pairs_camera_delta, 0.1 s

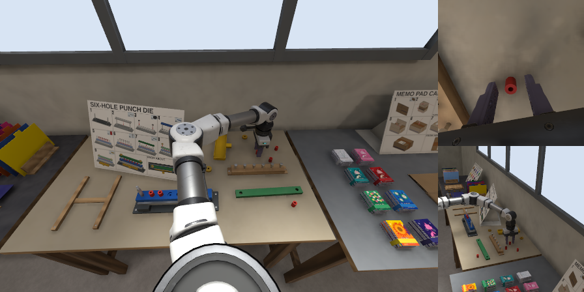R 191 25 814, 1 71 71, -4 -70 71, 40. Base. Camera 613, 0 -71 -71

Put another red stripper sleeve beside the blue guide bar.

position x=+0 y=+0 z=+0 grip=-40 | base forward=+0 left=+0 turn_left=+0.0
